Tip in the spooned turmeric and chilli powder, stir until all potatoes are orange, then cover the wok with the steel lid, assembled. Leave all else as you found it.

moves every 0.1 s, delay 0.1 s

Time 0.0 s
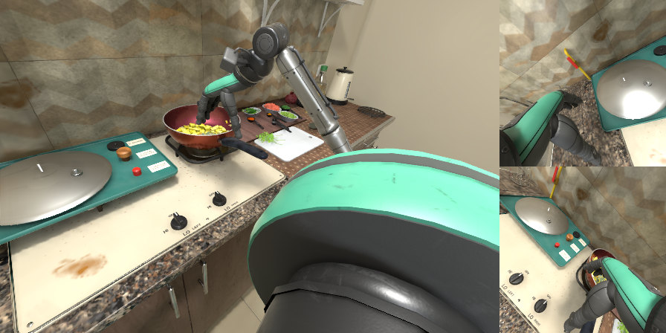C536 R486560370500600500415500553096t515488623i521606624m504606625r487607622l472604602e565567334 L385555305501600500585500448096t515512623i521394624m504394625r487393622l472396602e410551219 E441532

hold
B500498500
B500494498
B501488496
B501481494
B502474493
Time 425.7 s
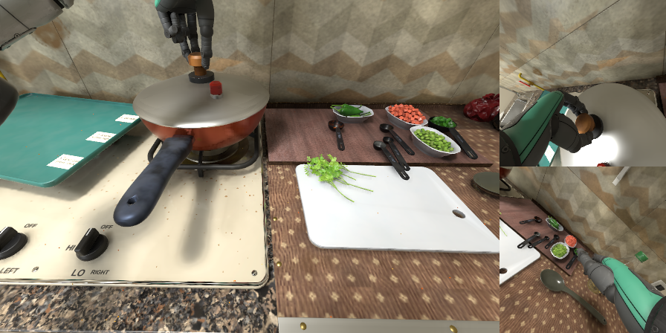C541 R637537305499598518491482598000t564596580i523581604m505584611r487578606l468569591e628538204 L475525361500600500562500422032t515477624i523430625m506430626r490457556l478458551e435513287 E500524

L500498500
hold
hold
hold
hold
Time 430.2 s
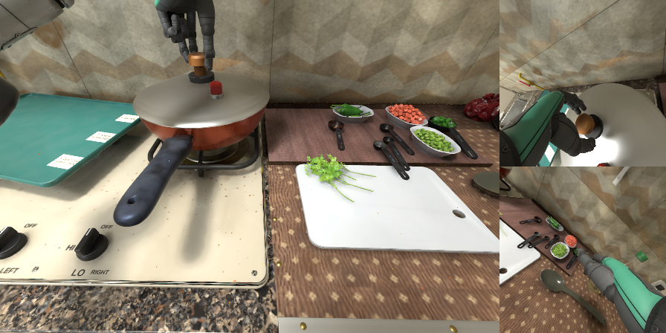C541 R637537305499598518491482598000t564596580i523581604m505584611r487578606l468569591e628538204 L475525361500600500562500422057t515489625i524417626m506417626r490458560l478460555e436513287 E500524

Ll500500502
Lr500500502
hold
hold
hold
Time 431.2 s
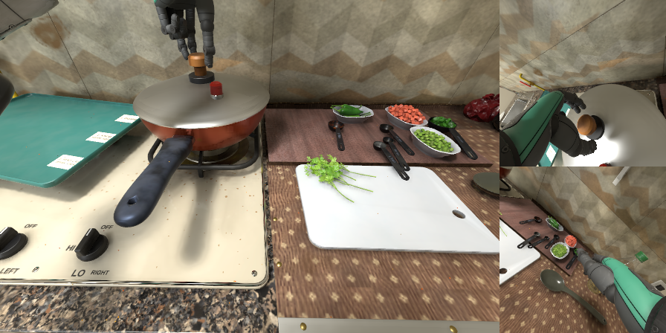C541 R637537305499598518491482598000t564596580i523581604m505584611r487578606l468569591e628538204 L474522362500600500562500421067t515494625i524412626m506412626r490460566l479461559e436510286 E500524

L491463492t500513498i500488499m500487499e501473488
L482466484i500493499e487478487
L470473475e467481484
L462481469e454481478
L458485465m500499500e450481472
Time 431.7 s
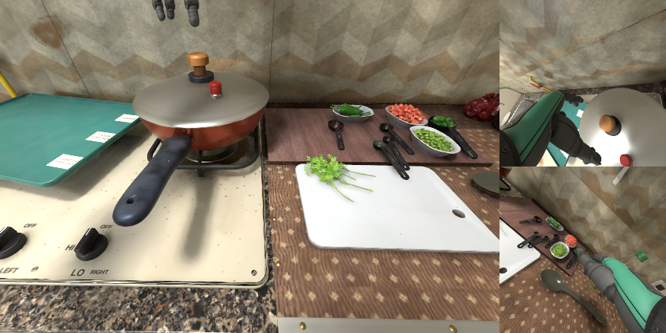C541 R637537305499598517491482598000t564596580i523581604m505584611r487578606l468569591e627539205 L468506355500600500562500421096t515512623i524394624m506394625r490460566l479461559e432498280 E500524

L457487464e453483468
L458487464e458490470
L459486465e462498473
L459486465e465503475
L459486465e468504475
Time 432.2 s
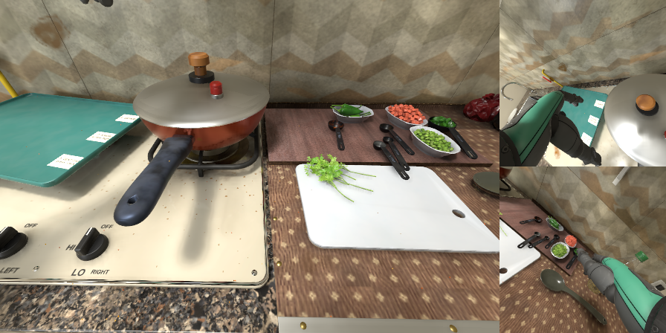C541 R637537305499598518491482598000t564596580i523581604m505584611r487578606l468569591e628539205 L447499337500600501562500421096t515512623i524394624m506394625r490460566l479461559e408492265 E500524

L463488468e473503475
L469490473e479501476
L477492480e486499481
L485494487e491499487
L493497494e496499494
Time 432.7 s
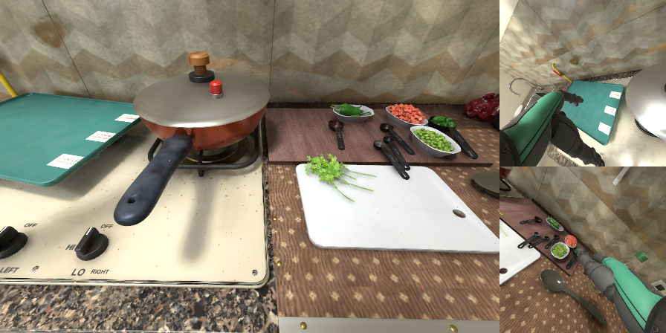C541 R637537305499598518491482598000t564596580i523581604m505584611r487578606l468569591e628539205 L429494322501600500562500421096t515512623i524394624m506394625r490460566l479461559e395493252 E500524

hold
hold
L500500500
hold
hold
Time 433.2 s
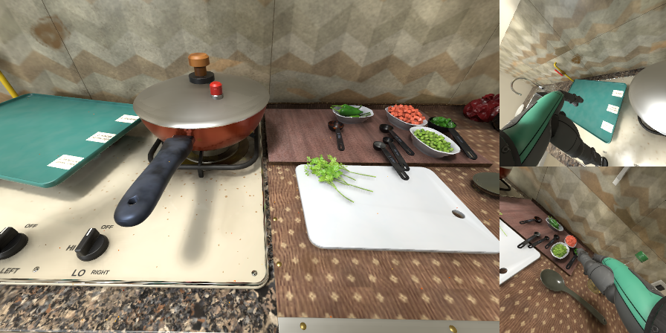C541 R637537305499598518491482598000t564596580i523581604m505584611r487578606l468569591e628539205 L427493321500600500562500421096t515512623i524394624m506394625r490460566l479461559e394493251 E500524

hold
hold
hold
hold
hold
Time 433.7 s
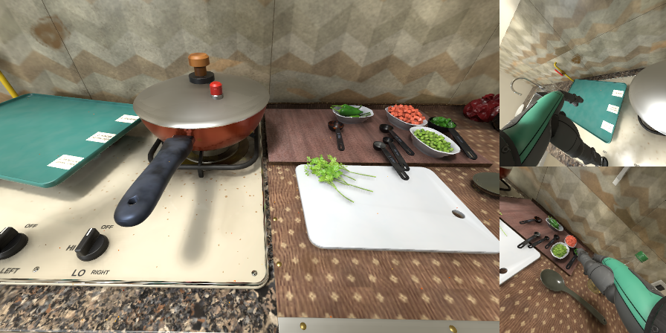C541 R637537305499598518491482598000t564596580i523581604m505584611r487578606l468569591e628539205 L427493321500600500562500421096t515512623i524394624m506394625r490460566l479461559e394493251 E500524

hold
hold
hold
hold
hold
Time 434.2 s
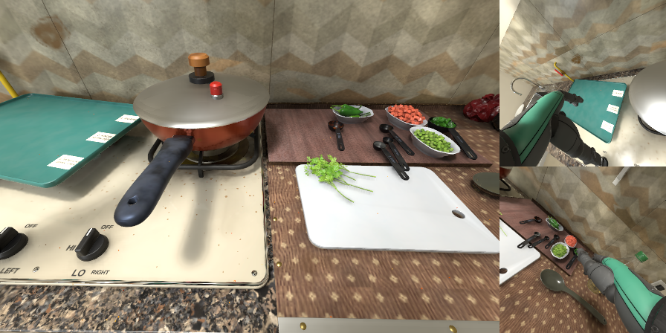C541 R637537305499598518491482598000t564596580i523581604m505584611r487578606l468569591e628539205 L427493321500600500562500421096t515512623i524394624m506394625r490460566l479461559e394493251 E500524

hold
hold
hold
hold
hold
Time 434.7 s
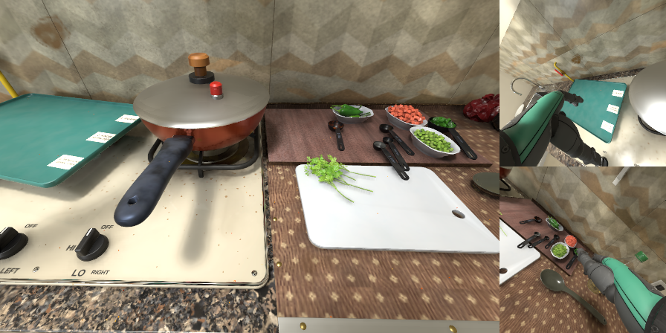C541 R637537305499598518491482598000t564596580i523581604m505584611r487578606l468569591e628539205 L427493321500600500562500421096t515512623i524394624m506394625r490460566l479461559e394493251 E500524

hold
hold
hold
hold
hold
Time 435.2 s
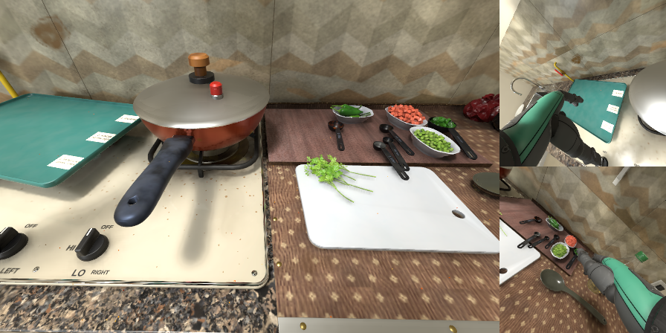C541 R637537305499598518491482598000t564596580i523581604m505584611r487578606l468569591e628539205 L427493321500600500562500421096t515512623i524394624m506394625r490460566l479461559e394493251 E500524

hold
hold
hold
hold
hold
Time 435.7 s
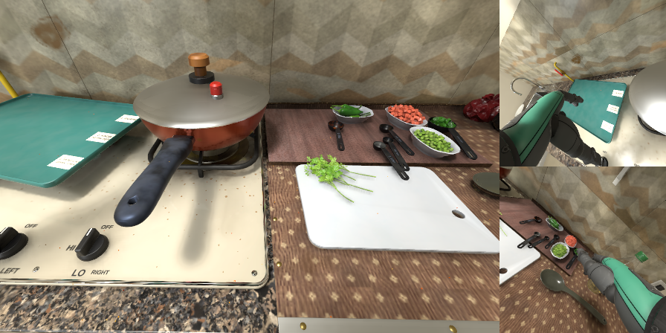C541 R637537305499598518491482598000t564596580i523581604m505584611r487578606l468569591e628539205 L427493321500600500562500421096t515512623i524394624m506394625r490460566l479461559e394493251 E500524

hold
hold
hold
hold
hold
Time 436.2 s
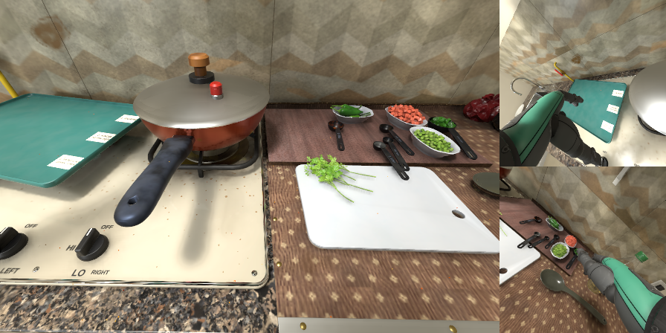C541 R637537305499598518491482598000t564596580i523581604m505584611r487578606l468569591e628539205 L427493321500600500562500421096t515512623i524394624m506394625r490460566l479461559e394493251 E500524

hold
hold
hold
hold
hold
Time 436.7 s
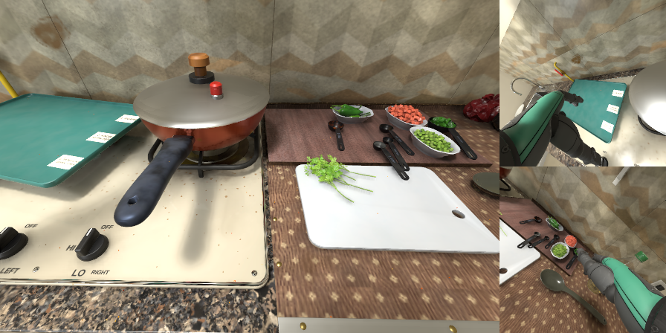C541 R637537305499598518491482598000t564596580i523581604m505584611r487578606l468569591e628539205 L427493321500600500562500421096t515512623i524394624m506394625r490460566l479461559e394493251 E500524

done
